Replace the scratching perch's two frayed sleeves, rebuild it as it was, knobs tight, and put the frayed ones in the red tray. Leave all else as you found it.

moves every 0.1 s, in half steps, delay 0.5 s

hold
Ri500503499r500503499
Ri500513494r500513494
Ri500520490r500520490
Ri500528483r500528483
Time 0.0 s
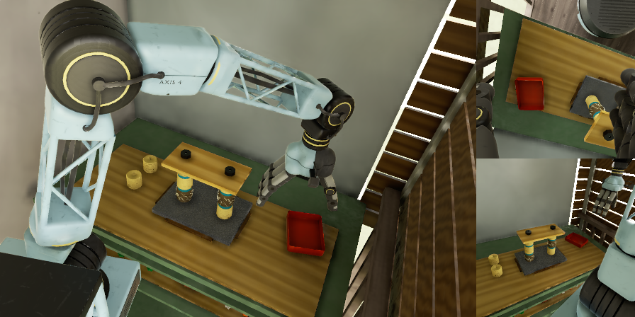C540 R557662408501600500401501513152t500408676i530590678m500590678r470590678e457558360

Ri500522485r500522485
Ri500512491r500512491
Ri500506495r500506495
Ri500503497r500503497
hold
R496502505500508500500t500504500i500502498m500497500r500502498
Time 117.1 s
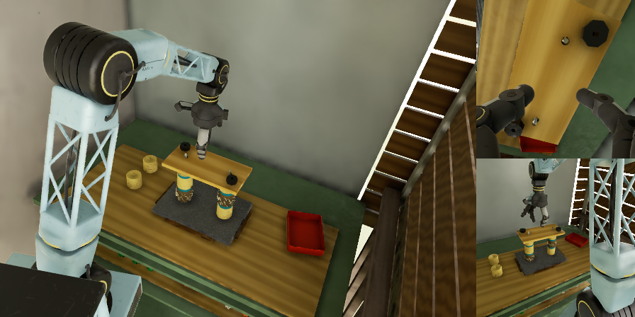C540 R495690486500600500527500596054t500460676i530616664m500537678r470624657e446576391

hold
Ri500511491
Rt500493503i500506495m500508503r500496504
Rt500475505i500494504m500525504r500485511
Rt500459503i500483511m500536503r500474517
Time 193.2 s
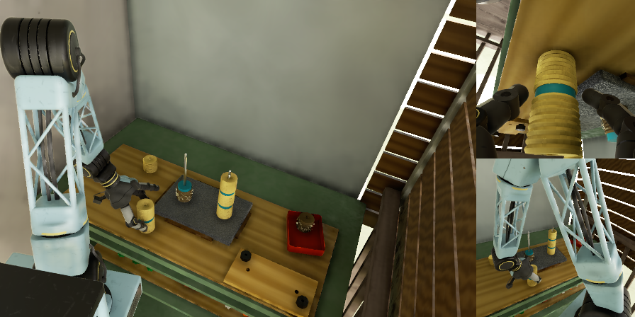C540 R448744458553585502497500600067t500454676i530619662m500544678r470619662e419579404

R560472572499494498500
R567496582499492498500r500503497
R571512587500492500500r500505496
R570530582502492499500
R568542579502492499500r500503497
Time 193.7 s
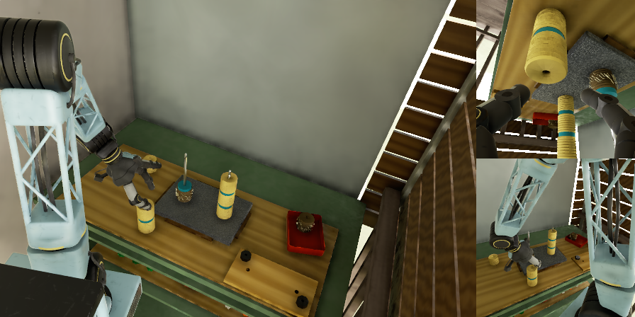C540 R453722464552585504493500600065t500455676i530624657m500543678r470622659e424574388

R554550564502492499500
R541552547
R522554526e510526553
R508552511
R501546502
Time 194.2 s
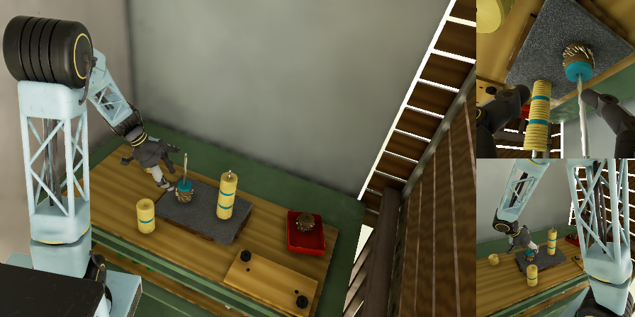C540 R470724484552585506488501599065t500455676i530624657m500543678r470625657e427580405

R499536498
R497522500
hold
hold
hold
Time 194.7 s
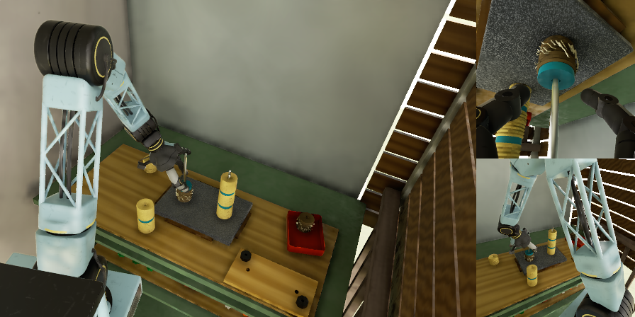C540 R478737493552585507485501599065t500455676i530624657m500543678r470625656e429586419

Rt500503500m500497500
Rt500507500m500493500
Rt500510500m500490500
Rt500512500m500489500
Rt500501500m500498500r500499501
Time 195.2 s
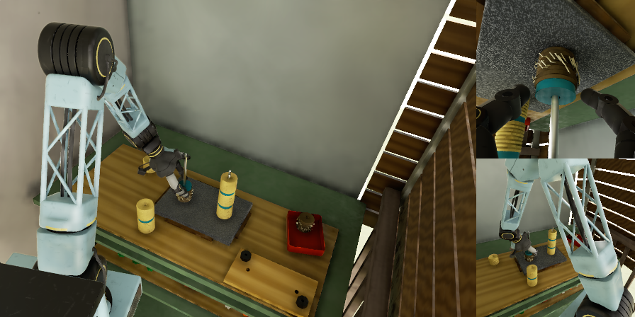C540 R477740493552585508485500599065t500455676i530624657m500543678r470625656e429588421

Rt500503499i500498502m500494498r500496503
Rt500503499i500495505m500493498r500493506
Rt500505499i500493506m500492498r500493506
R500492500t500506499i500493505m500492499r500492506
R500480500t500507499i500493505m500491499r500492506
R500460500t500508498i500492506m500490498r500492506
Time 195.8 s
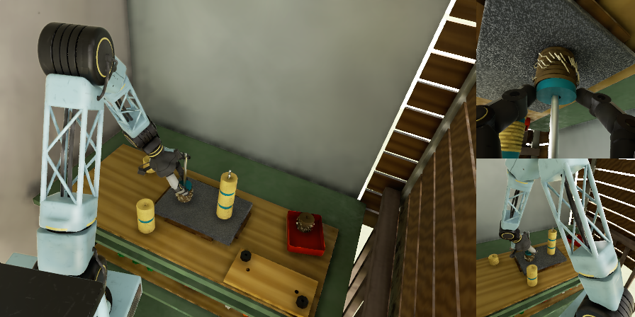C540 R477740493552585508485500599048t500463676i530624657m500535678r470625657e429588421

R502438499t500508498i500492505m500489497r500492505
R502416499t500508498i500492505m500488497r500492505
R499402498i500492505r500492505
R500396500i500492505r500492505
R500396500500500500500i500492505r500492504
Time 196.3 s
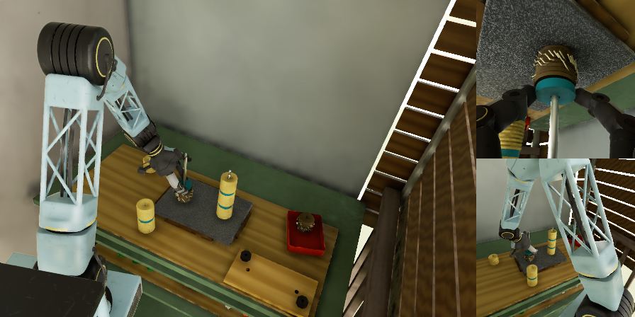C540 R477738493552585508485500599044t500465676i530615665m500532678r470613666e429586418

R500400500
R500410500
R496430505i500499500r500497501
R493454510
R481478522500498500500
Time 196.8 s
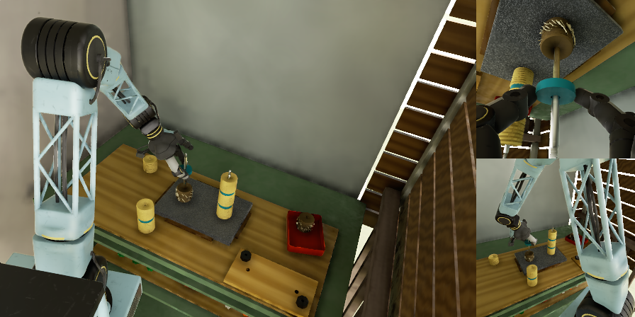C540 R477715493552585508484500599043t500465675i530602673m500532678r470601673e430578400

R467500535500496500500i500498501
R450520553500492500500
R437536566499488498500
R430548573500484500500
R428554574500482500500
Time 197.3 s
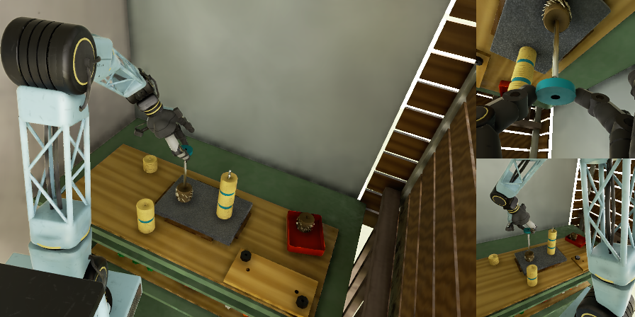C540 R476697494552585508484500599043t500465675i530598675m500532678r470595676e430575392

R432558572500482500500
R432562569502482499500
R434564568503482500500
R435566567501482502500
R442568562501484502500
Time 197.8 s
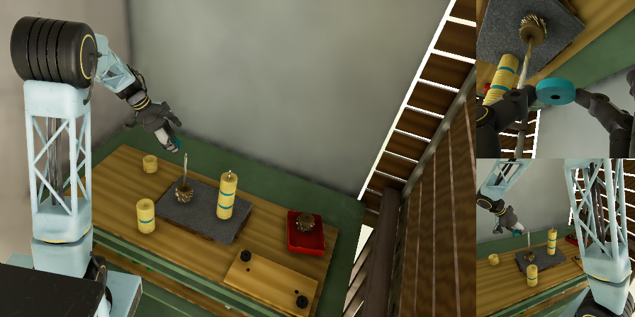C540 R462704509551585513475500597043t500465675i530596676m500532678r470595676e426580407

R448570554501486502500
R460560540503490500500
R477546525
R491530512
R498512504
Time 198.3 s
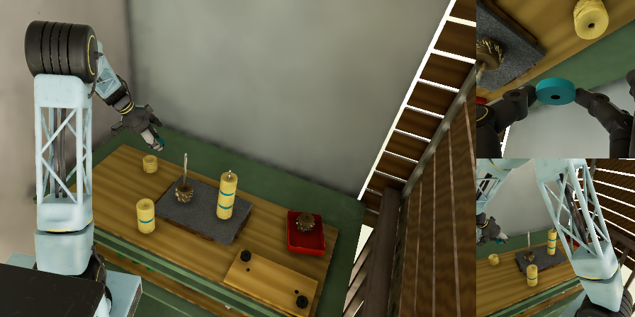C540 R445720527549585520461501592043t500465675i530596676m500532678r470595676e421590425

R500502500
hold
hold
R503512500
R503526500e505512516
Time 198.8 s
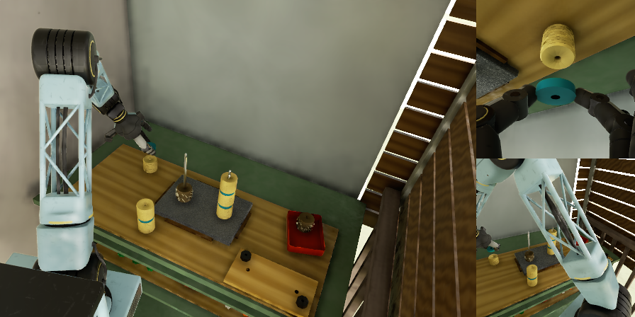C540 R437733535548585523456500590043t500465675i530596676m500532678r470595676e417596434

R501542502
R501548502
R499546498
R499534498
R500520500
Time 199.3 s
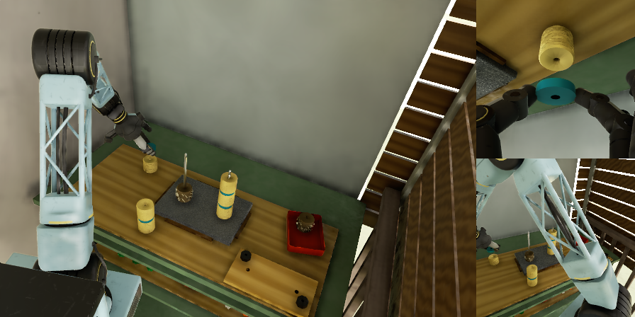C540 R437734535548585524456500590043t500465675i530596676m500532678r470595676e417597435

R500508500
hold
hold
R500502500
R500506500t500506499m500491498
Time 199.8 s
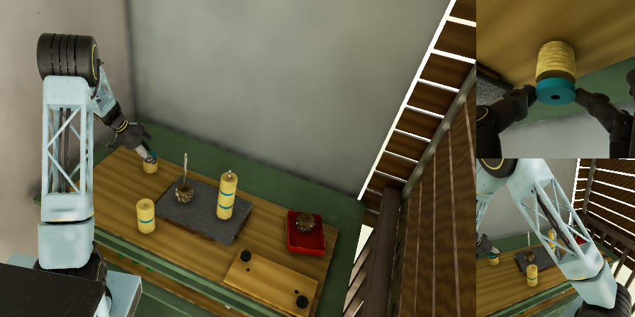C540 R437744535548585524456500590043t500465675i530596676m500532678r470595676e416602440

R500506500t500502500m500497500
Rt500499500m500501500
hold
Rt500499500m500501500
Rt500499500
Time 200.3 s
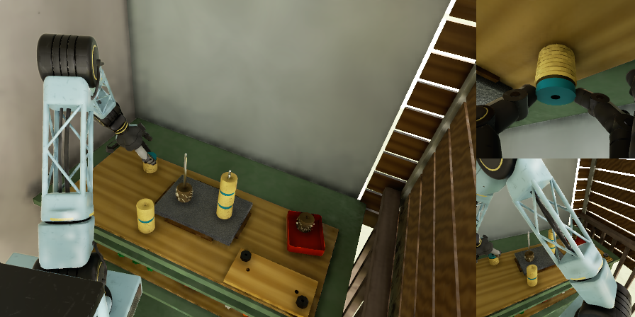C540 R437745535548585524456500590043t500465675i530596676m500532678r470595676e416602440

Rt500497500m500503500
Rt500492500i500509495m500508500r500510495
Rt500491500i500517490m500508500r500519489
Rt500494500i500517490r500520488
Rt500498500i500516489r500518488
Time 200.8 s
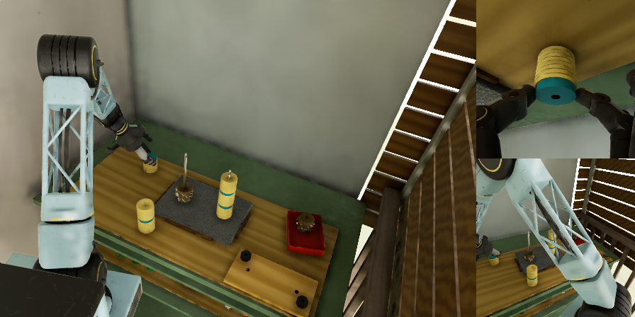C540 R437746535548585524456500590047t500463676i530596676m500534678r470595676e416602441

Ri500513490r500511492
R500498500t500498500i500510492m500502500r500508494
R500488500t500496500m500504500r500505496
R499474498i500503497
R492462493
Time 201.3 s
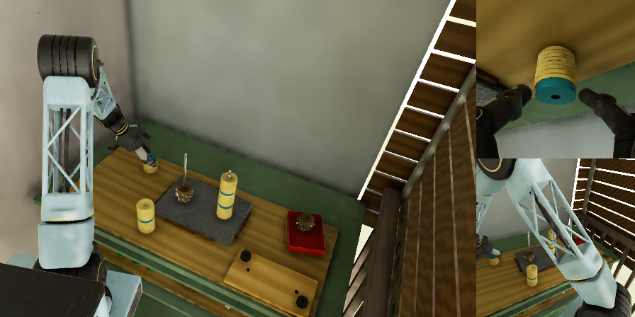C540 R437746535548585524456500590062t500456676i530612667m500542678r470613666e416602441

R488458487
R489452476500504500500
R498446464500506500500
R517448449498510501500
R536456438497512500500
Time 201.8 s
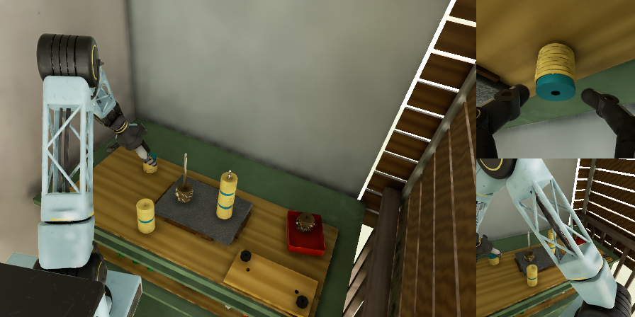C540 R437742535548585524456500590069t500453676i530624658m500545678r470625657e416600438

R556470432499514498500
R571482428500516500500
R581494428500516500500
R587502429498516501500
R584512432497516500500
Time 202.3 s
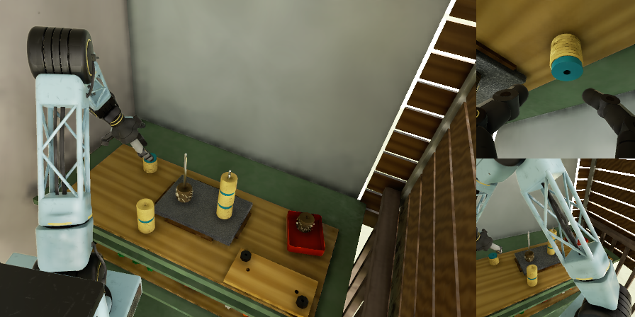C540 R437730526548585522460499592070t500452676i530624657m500546678r470625657e418591426

R584518436499518498500
R582528440499516498500
R579534445500514500500
R565538456500510500500
R545540471
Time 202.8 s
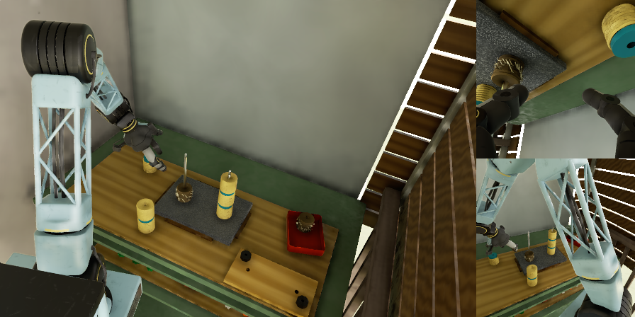C540 R456727508550585515472499596070t500452676i530624657m500546678r470625657e424585416

R524542485
R508544494e504518535
R502540499
R500534500
R497520500500500500500
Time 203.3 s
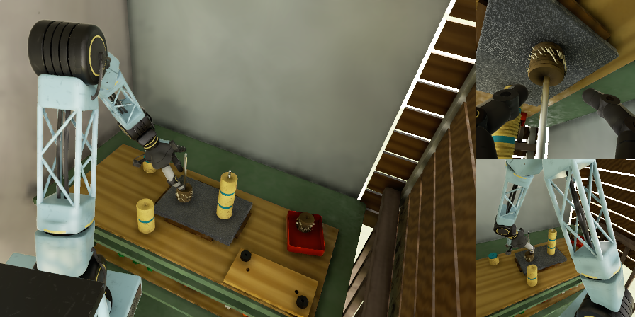C540 R475735494552585509483499599070t500452676i530624657m500546678r470625657e427586418

hold
R500500500
hold
Rt500502500m500498500
Rt500505500m500495500
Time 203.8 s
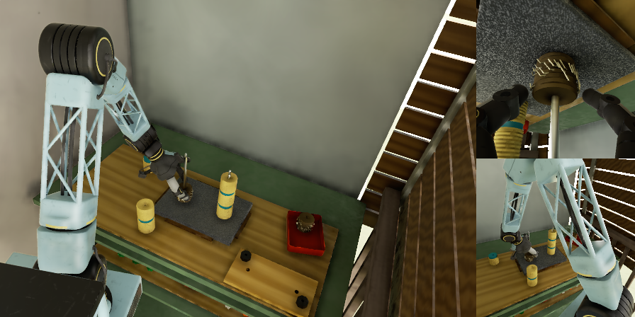C540 R477745493552585509484500599070t500452676i530624657m500546678r470625657e427590425

Rt500509500m500491500
Rt500511500m500489500
Rt500512500m500488500
Rt500501500m500499500
Rt500504499i500497503m500491498r500498501
Rt500509498i500494505m500482495r500494505
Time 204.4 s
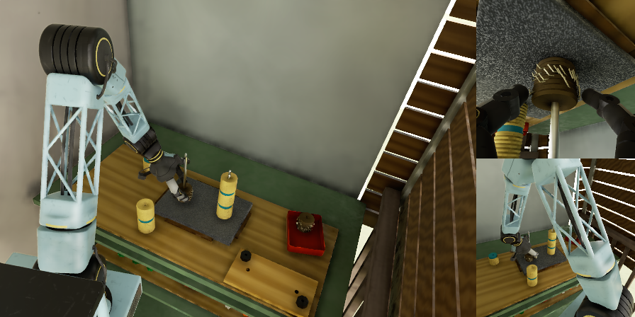C540 R477746493552585509484500599065t500455676i530624657m500543678r470625657e427590425

R500498500t500514496i500493506m500477493r500493506
R500486500i500492506r500492506
R500472500t500516496i500492506m500477494r500492506
R500448500i500492506r500492506
R500428500i500492505r500492505
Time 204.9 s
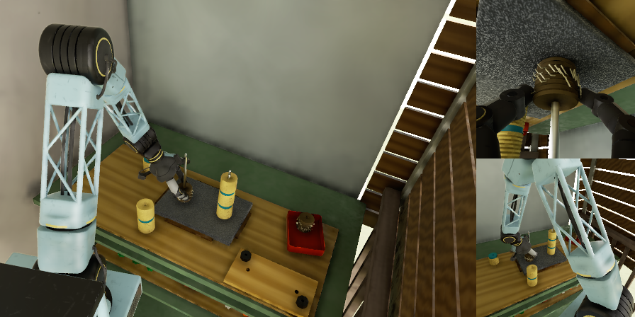C540 R477746493552585509484500599053t500460676i530623658m500537678r470623659e427590425

R500408500i500492505r500492505
R500398500i500492505r500492505
R500394500i500492505r500492505
R500394500i500492504r500493504
R500394500
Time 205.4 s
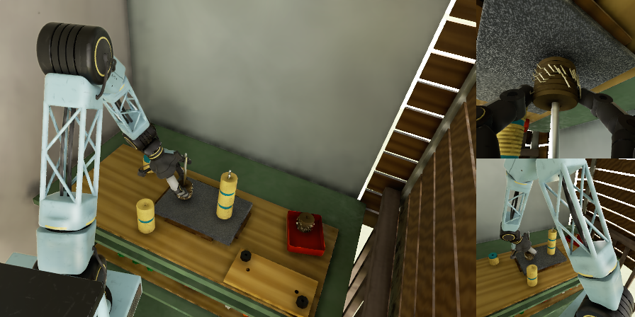C540 R477738493552585509484500599051t500461675i530611667m500536678r470612667e428585418

R498396501i500495502
R500398500
R501404502
R504418499
R515436496
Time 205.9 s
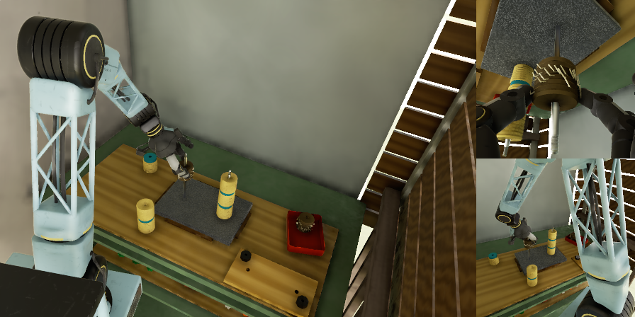C540 R477712493552585509484499599051t500461675i530599674m500536678r470600675e430577398

R536452488498498501500
R561464478500496500500
R587478469500492500500
R601488464500488500500
R608498461500486500500
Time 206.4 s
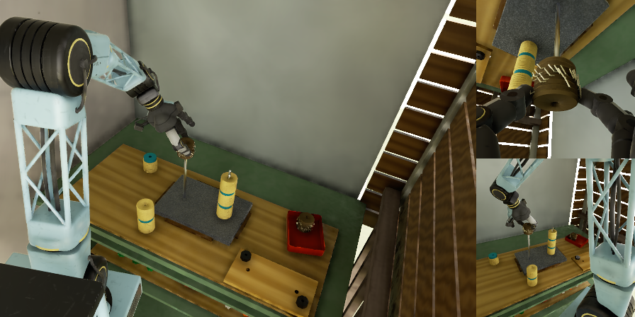C540 R478689492552585509484499599051t500461675i530596676m500536678r470599675e429573385

R610506459502484499500
R610514459502482499500
R608516461500482500500
R607520459500482500500
R607524462502482499500
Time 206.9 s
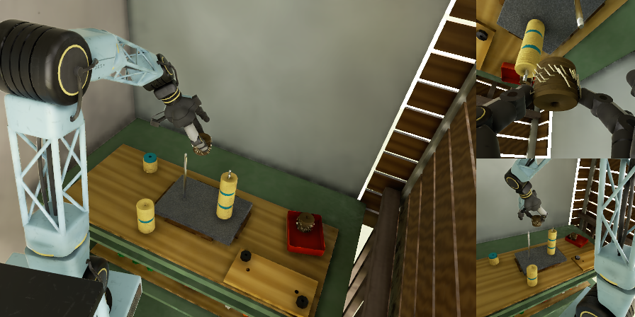C540 R497682486551585512477500597051t500461675i530596676m500536678r470599675e432572377

R605528460502482499500
R605532463502484499500
R599532465500484497500
R589532468500486497500
R578530471500486500500
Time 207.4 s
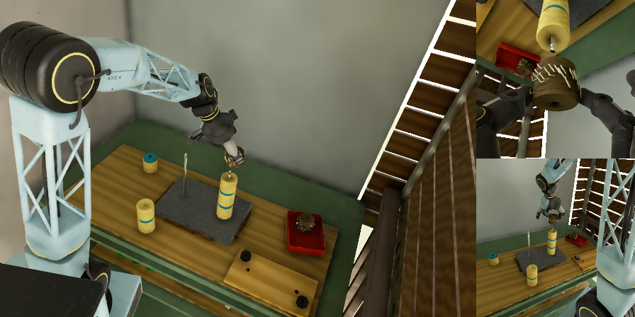C540 R524686476548585520462500593050t500462675i530596676m500535678r470599675e437572377

R569530472500488500500
R565528476500488500500
R563530477502488499500
R572536476502486499500e558518514
R577546472500486500500e565522519
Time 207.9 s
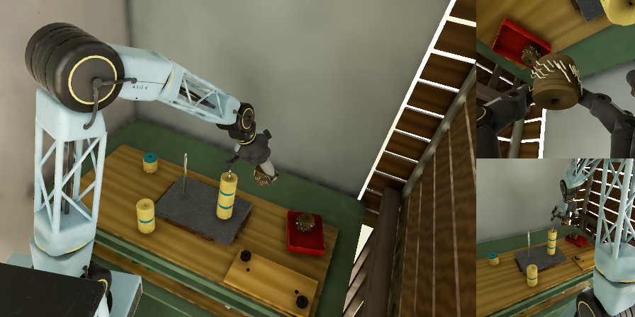C540 R549694467546585527450500586048t500463675i530596676m500534678r470599675e446574383

R571546474500486500500e565524516
R563544474502488499500e565522506
R557544476502488499500e569524495
R557550479499488498500e578526486
R555560480500488500500e585532480
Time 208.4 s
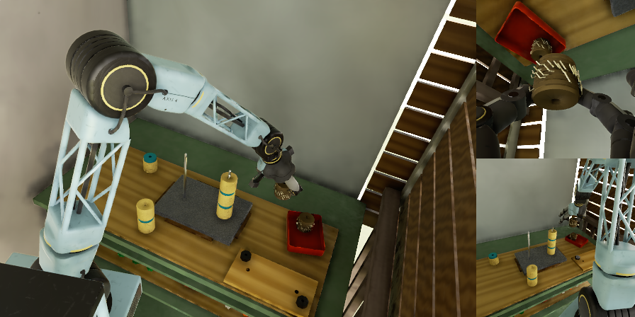C540 R567703461542585532440500580048t500463675i530596676m500534678r470599675e461578386

R554566482502488499500
R545576483502490499500
R533576487
R517562492
R505540496500498500500
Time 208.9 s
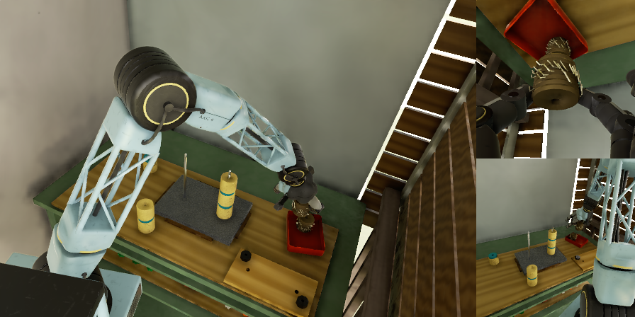C540 R583715455539585536432500573048t500463675i530596676m500534678r470599675e479585385

R499518498
hold
hold
hold
R498510501
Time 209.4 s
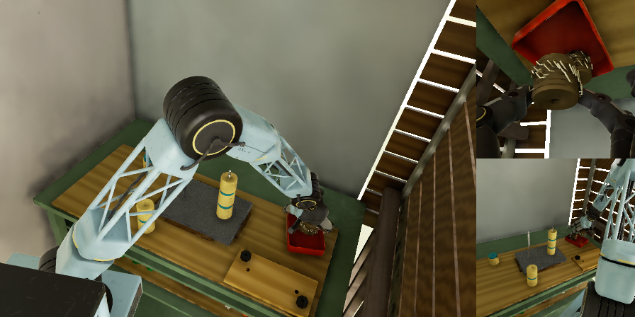C540 R592733452537585538428500569048t500463675i530596676m500534678r470599675e496594381

R497524502
R495542504
R497552502
R498552504
R500546500
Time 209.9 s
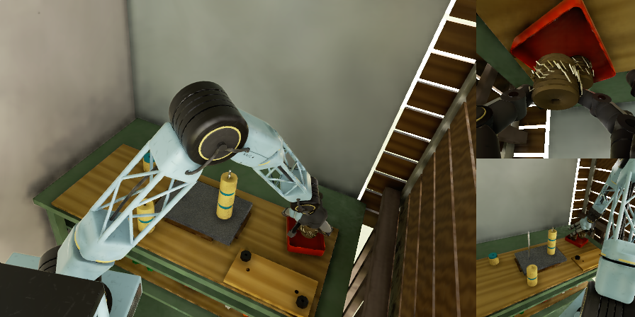C540 R592734452536585538427500569048t500463675i530596676m500534678r470599675e497594381

R500534500
R499524498t500511498i500499501m500483496r500499500
R498512501t500504499i500499500m500494499
R498506501t500499500i500500499m500501500r500501500
R500502500i500501500r500501500
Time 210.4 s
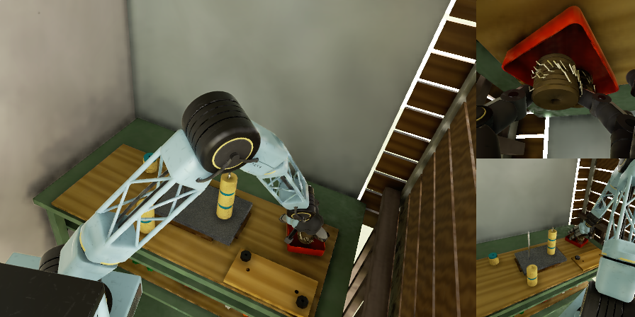C540 R591745452536585538428500569048t500463675i530596676m500534678r470599675e505600380

R499502498t500499500i500501500
R499502498t500499500m500501500
Rt500497500m500502500
R500498500t500493500i500509495m500508500r500508495
R500492500t500492500i500517491r500514491
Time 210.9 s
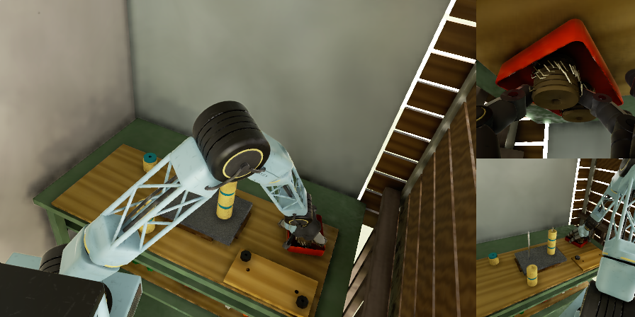C540 R591750453536585538427500569051t500461675i530595676m500536678r470599675e508602380

R500478500t500495500i500520488r500519487
R498464501t500499500i500517488m500501500r500516489
R495446504t500497500i500512491m500503500r500512491
R487436510i500508493r500507494
R468432524500502500500i500505496r500503497e429458532
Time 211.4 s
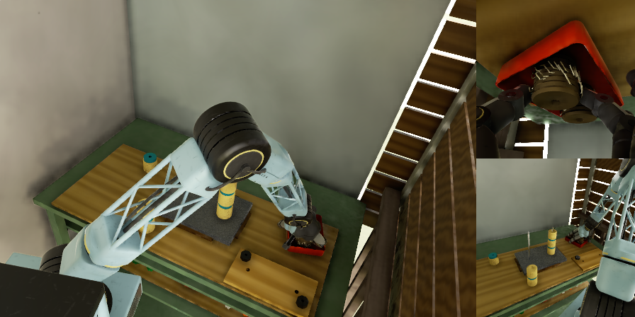C540 R591750452536585538427500569060t500457675i530600674m500540678r470602673e508602380

R446432538r500504496
R427438553500504500500e411456542
R418446557500506500500e413460538
R418458557498506501500r500503497e421468535
R422464556497506500500r500503497e427474533
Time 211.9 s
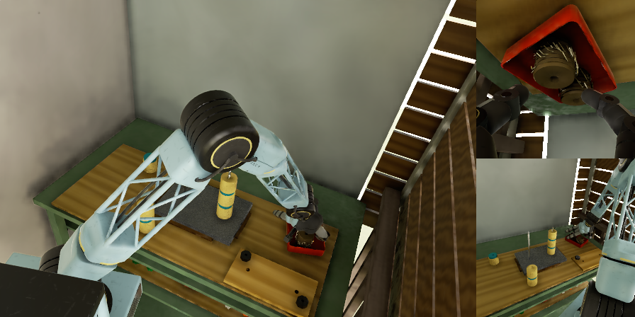C540 R589738454536585539427500569069t500452675i530622659m500545678r470621660e497594382

R426470551
R426474551500506500500r500503497
R428478550e436486528
R428478550500506500500r500503497e440488523
R429480549500506500500r500503497e443490521
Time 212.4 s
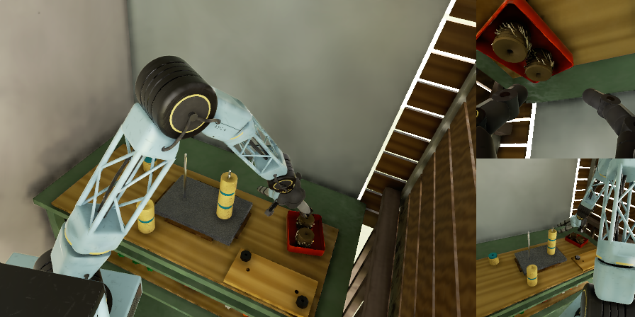C540 R571725467538585537430500572071t500452675i530625657m500546678r470621661e476585391

R429482549500506500500r500503497e446492521
R426486548498506501500r500503497e447494520
R425486550498506501500r500503497e451494517
R418486554500506500500e451496515
R409484559500508500500r500505496e454496512
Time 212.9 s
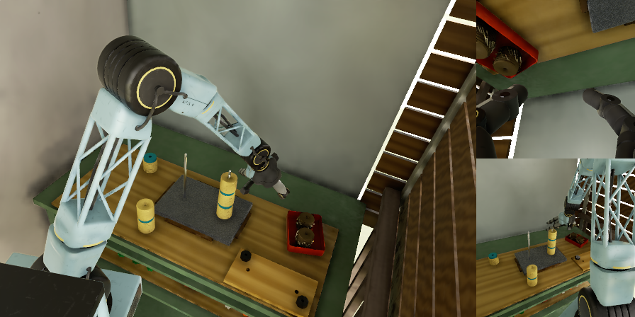C540 R552718479540585535434500575071t500452675i530624657m500546678r470618662e460581398

R402486562500508500500r500506495e461498512
R402488562500508500500e465498514
R402492562500506500500r500505496e463502521
R402494562500506500500r500505496
R402496562500508500500
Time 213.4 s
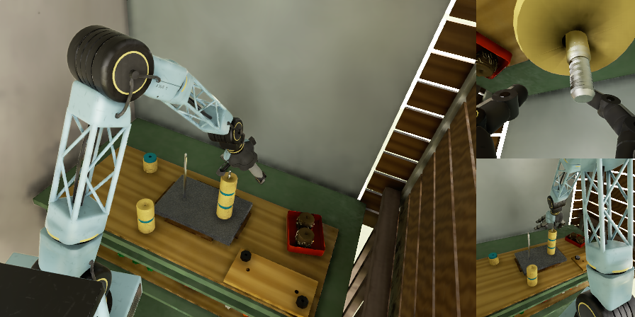C540 R533714493541585533437500578071t500452675i530624657m500546678r470615665e447580402

R400498561500508500500r500504496
R399500559500506500500
R398502557500506500500
R398504557500506500500
R397508556500506500500
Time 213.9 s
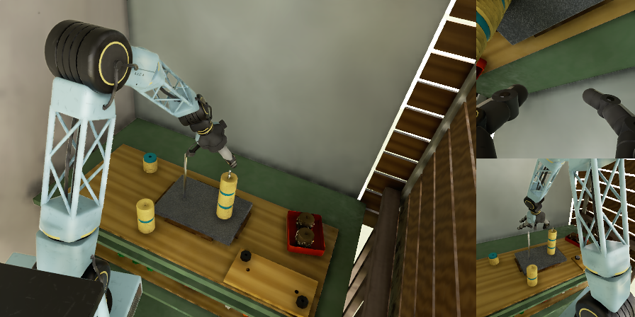C540 R507712509544585530443500582071t500452675i530624657m500546678r470621660e437581407

R397514553500508500500
R398518550500508500500
R397524546500506500500
R396530541500506500500
R398540535501506502500
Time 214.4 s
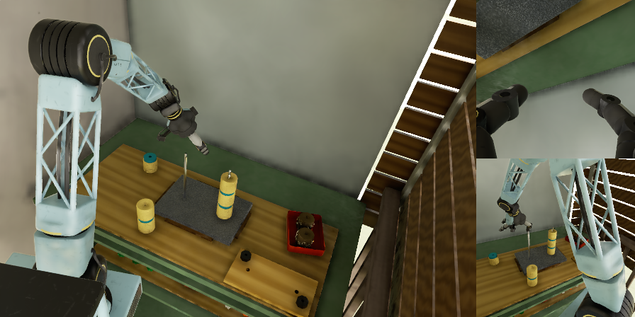C540 R482712524546585528448500585071t500452675i530624657m500546678r470624657e426584416

R404550525
R418560507500502500500
R434562495500502500500
R456556485
R478542484
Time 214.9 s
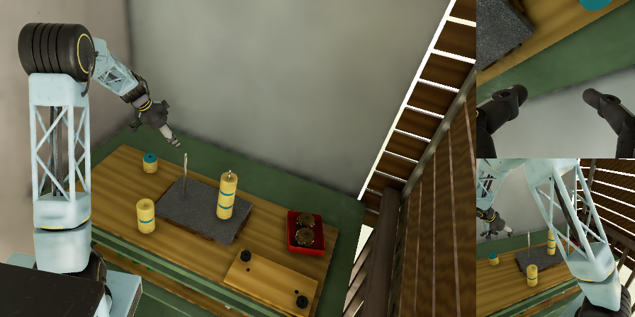C540 R455718535547585524454500589071t500452675i530624657m500546678r470624657e415591427

R490522487
R496508495
hold
hold
R500510500
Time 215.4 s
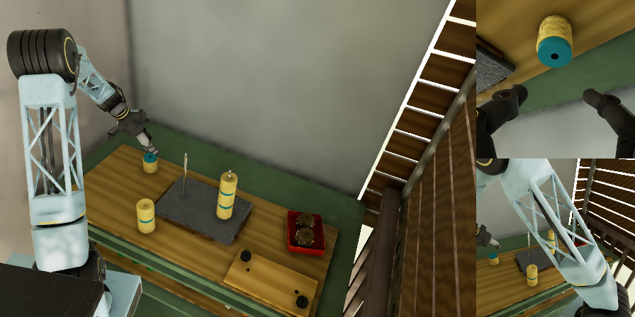C540 R438732536548585523456500590071t500452675i530624657m500546678r470624657e405597433

R500524500
R500544500
R500554500
R500562500
R500560500
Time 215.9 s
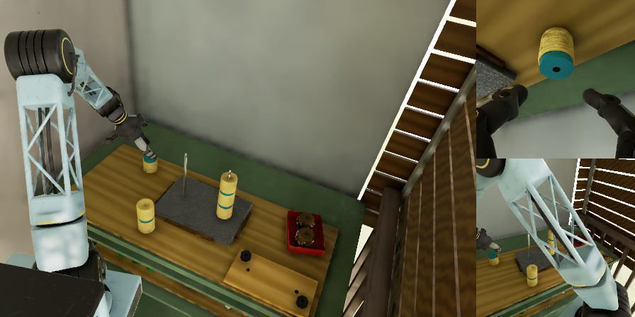C540 R437734535547585524456500590071t500452675i530624657m500546678r470624657e405598433

R502550499
R500534500
R500516500
R500504500
hold
